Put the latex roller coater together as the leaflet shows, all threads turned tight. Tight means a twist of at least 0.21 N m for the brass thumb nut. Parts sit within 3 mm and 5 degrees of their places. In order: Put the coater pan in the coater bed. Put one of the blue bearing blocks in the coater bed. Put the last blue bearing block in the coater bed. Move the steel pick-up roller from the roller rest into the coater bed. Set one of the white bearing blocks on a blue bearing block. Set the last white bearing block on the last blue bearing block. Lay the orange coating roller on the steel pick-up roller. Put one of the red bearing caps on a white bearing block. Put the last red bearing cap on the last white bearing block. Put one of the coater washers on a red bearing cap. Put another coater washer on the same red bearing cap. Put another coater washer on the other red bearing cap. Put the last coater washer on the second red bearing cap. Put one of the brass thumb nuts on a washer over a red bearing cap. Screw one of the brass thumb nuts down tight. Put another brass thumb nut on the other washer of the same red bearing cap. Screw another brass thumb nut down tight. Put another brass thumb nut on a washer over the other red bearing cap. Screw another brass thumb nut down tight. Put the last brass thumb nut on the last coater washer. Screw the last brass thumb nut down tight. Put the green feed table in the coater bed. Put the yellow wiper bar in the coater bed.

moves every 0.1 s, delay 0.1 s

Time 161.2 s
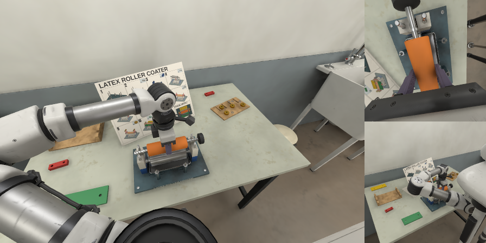C546 R487614332500600499526499403047e416547278 E485545

hold
R500499500
R499501500500501500500
R499502500
R499503499
R500504499
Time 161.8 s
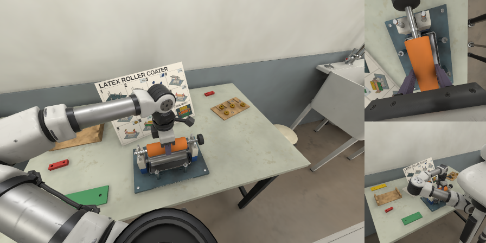C546 R487615332500600499525499403047e416547278 E485545

R500505500
R500505500
R500504500
R500504499
R500504500
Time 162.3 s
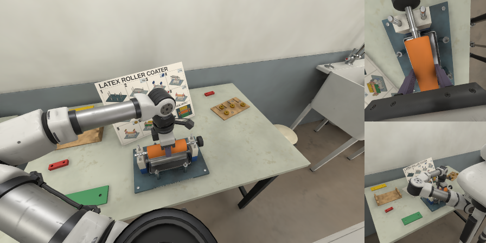C546 R487618332500600499525499403047e415549279 E485545

R500504500
R501502500
hold
R500499500
hold
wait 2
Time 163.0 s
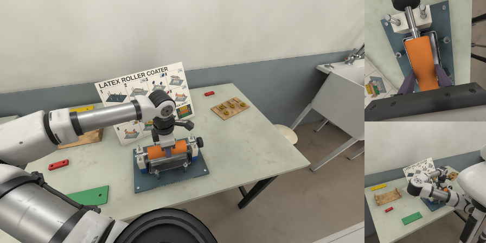C546 R487620332500600499525499403047e415549279 E485545

hold
hold
R500499500500500500510
R500500500500500500509
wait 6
R500491500
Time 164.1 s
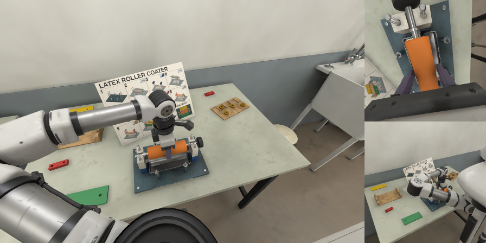C546 R487620332500600499525499403056e415549279 E485545

R500481500
R500470500
R499464499500500500528
R489461499
R476464499500503500500
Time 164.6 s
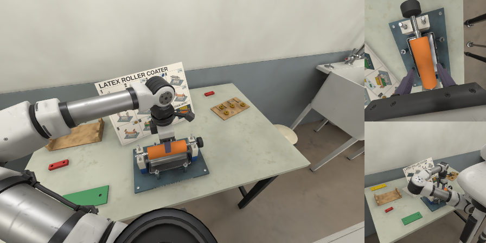C546 R486607332500600499525499403056e416544277 E485545

R461479499500512500500e488510470
R450496499500520500500e484524468
R445509498500523500500e484530466
R444513498500521501500e487527467
R445516498500519501500
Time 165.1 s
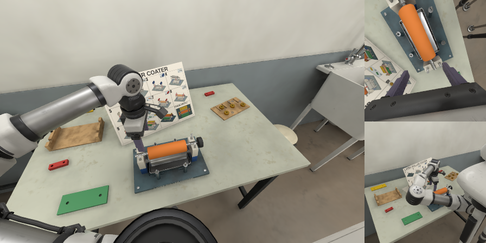C546 R462602331500600499495500400084e409552259 E485545

R445516498500519501500
R446517498500519501500
R446516498500519501500
R446516498500519501500
R446516498500519501500
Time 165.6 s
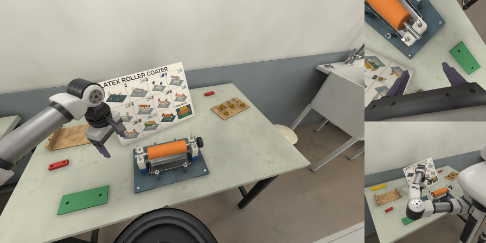C546 R434610330500600499463499407084e407563246 E485545

R446516498500519500500
R446516498500518500500e499517487
R446515498501518501500
R446516498500519501500
R446515498500519501500
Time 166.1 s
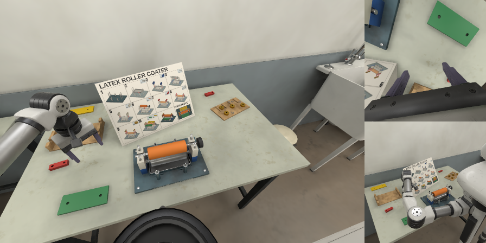C546 R407619329500600500435500424084e406570240 E485545

R447516499500519501500
R447516499500519501500
R447515499500519500500
R449515498500518500500
R452514498501517501500
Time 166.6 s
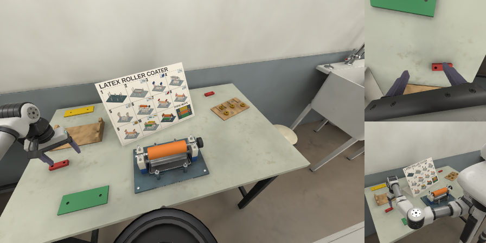C546 R380627329501600499414500448084e406574243 E485545

R462511499501514501500
R473507500500510501500
R487504501
R496501501
hold
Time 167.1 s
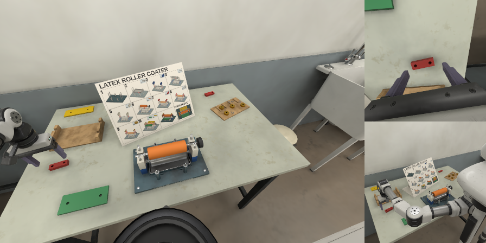C546 R368630328500600500408500462084e406575247 E485545

R500499500500500500500
hold
hold
R504512500
R508524500
R507528500
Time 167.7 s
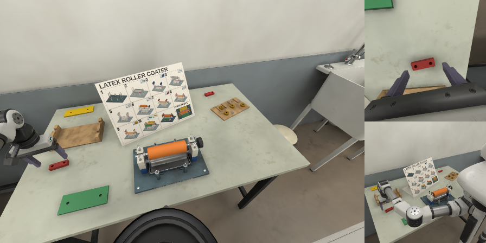C546 R369635328500600500408500462084e406577247 E485545

R503521500e501515498
R500511500e500508501
Re500505501
hold
R500500500500500500471
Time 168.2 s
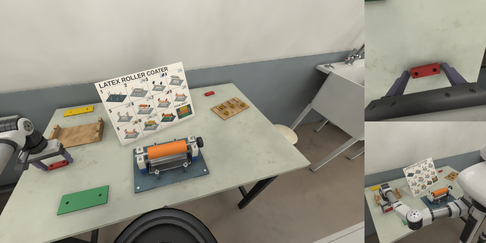C546 R370640329500600500408500462084e406581246 E485545

R500500500
hold
hold
hold
hold
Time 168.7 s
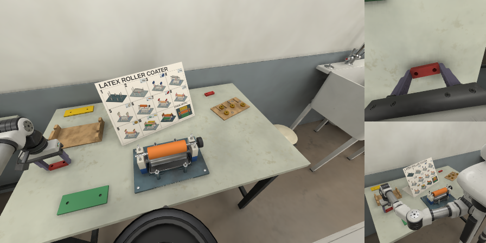C546 R370640329500600500408500462068e406581246 E485545

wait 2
R500483500
R500466500
R501450500
R504445500
R515446501500502500500
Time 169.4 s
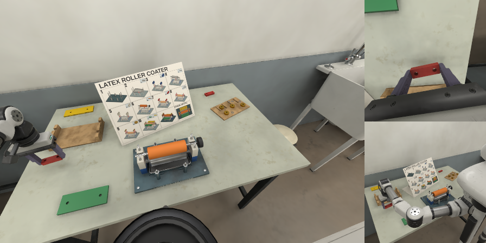C546 R370623328500600500408500462067e406572246 E485545

R528452503500506500500
R542465504500514500500
R551477504500520499500
R556489504500523499500
R559494505500522499500e501492496
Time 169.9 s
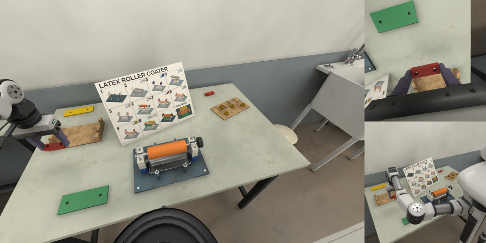C546 R388607330500600500402500482067e407564243 E485545

R560497505500521499500e502486499
R560498505500520499500e502487502
R559499505500521499500
R559498505500521499500
R560498505500521500500
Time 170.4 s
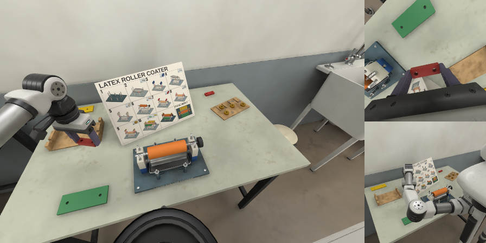C546 R421605332500600500403500522067e407559244 E485545

R560497505500520500500
R560497505500520499500
R559498505500520499500
R559498505500520499500
R559497505500520500500
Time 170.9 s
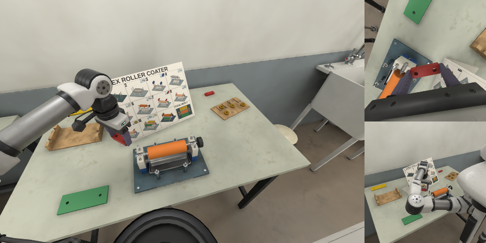C546 R451604334500600500416500555067e408557256 E485545

R560497505500520500500
R560497505500521500500
R560498505499521499500
R559498504499520499500e516498549
R559497504500520499500
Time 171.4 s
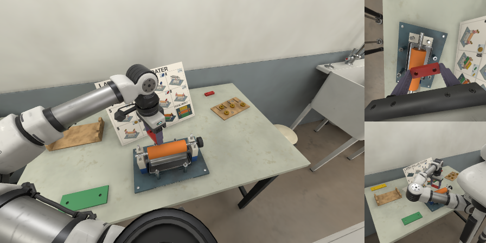C546 R481603336500600499441501581067e414554279 E485545

R559497504500520500500
R557497504500519500500
R553498504500518500500
R543498504500515499500
R530499503500510499500
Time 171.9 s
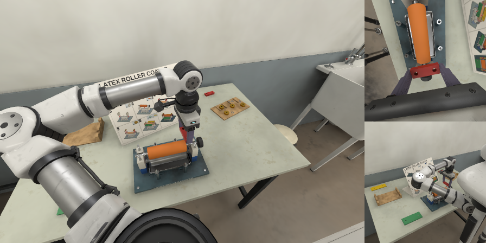C546 R508601338499600499470501595067e427551302 E485545

R515503501500505499500
R505506500
R500507500
R500506500
R500505500
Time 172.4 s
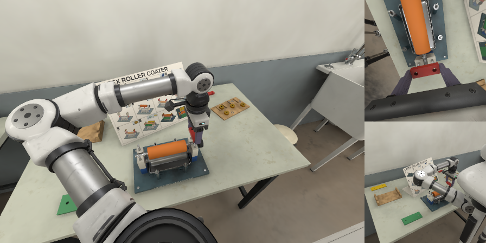C546 R512604339500600499474501597067e429552305 E485545

R500503500
hold
hold
R500500500
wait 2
R500501500
R499503501
R499505501501500500500
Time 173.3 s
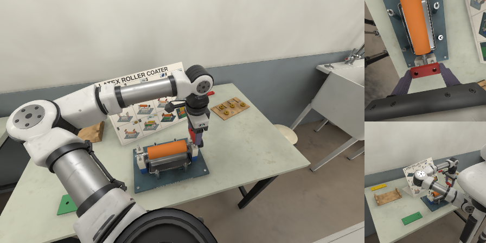C546 R512605339500600499474501597067e429553305 E485545

R499506500
R500506499
R500506500
R500506500
R500506500
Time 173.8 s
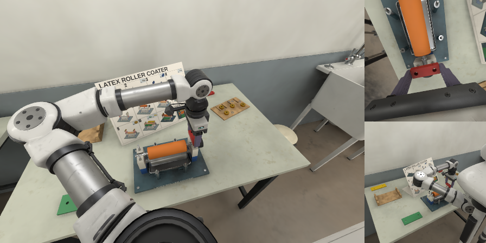C546 R512608339500600500474500597067e429554305 E485545

R500506500
R500506500
R500506500
R500506500
R500506500
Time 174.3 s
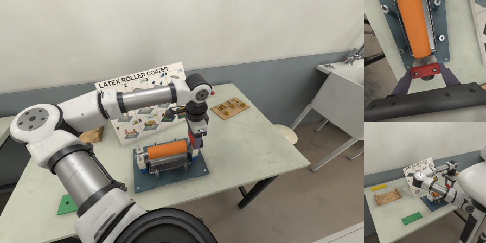C546 R512611339500600500474500597067e429556305 E485545

R500506500
R499506500
R499506500
R500505500
hold
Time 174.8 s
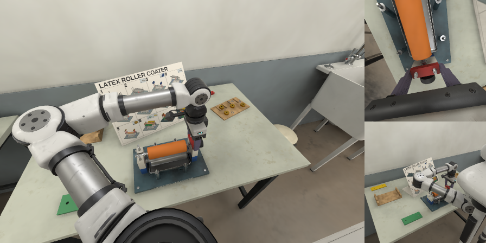C546 R512614339500600500474500597067e428557305 E485545

hold
hold
R500501500500500500510
R500501500500500500509
hold
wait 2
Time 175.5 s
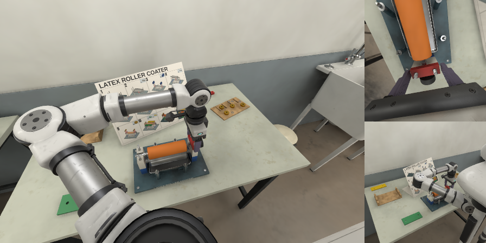C546 R512615339500600500474500597076e428557305 E485545

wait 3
R500492500
R500483501
R499477506
R499478514499502500508
R498484527499512500500
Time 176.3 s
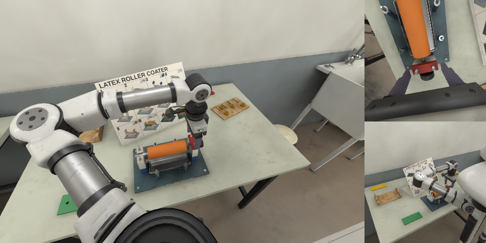C545 R512608340500600500474500597076e429554305 E485545

R497492538500522500500
R495499546500528500500
R495501550501529500500
R496502550501528500500
R496502547501526501500
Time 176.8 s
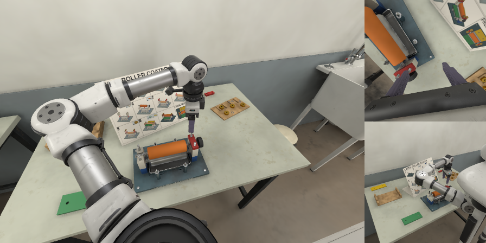C546 R510605361500600499515501599084e436558313 E485545

R496502540500521501500
R497501530500516500500
R498501516501509500500
hold
hold
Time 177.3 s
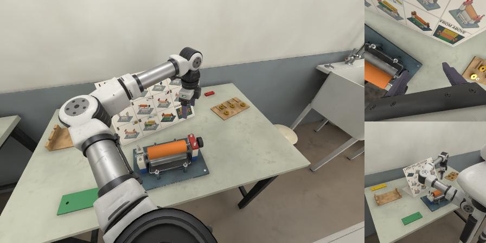C546 R509606376500600499542501591084e442559318 E485545

R500500500
hold
B501498500
B504494500
B509487500
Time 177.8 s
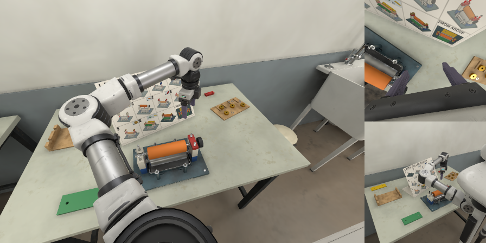C545 R509606377500600500542500591084e442559319 E485545

B514480500
B518473500
B522467500
B525462500
B527459500
